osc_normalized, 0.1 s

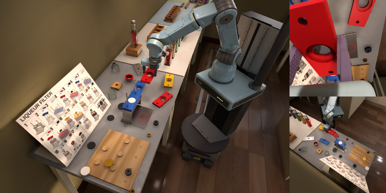R 529 -99 1024, -1 -1 -100, -64 77 0, 55. Base. Camera 1024 636 1689, -37 -62 -69, -87 50 1

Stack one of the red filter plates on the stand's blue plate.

[0.059, 0.028, 0.117, 0.000, 0.000, 0.000, -0.27, 0.000, 0.000, 0.000]
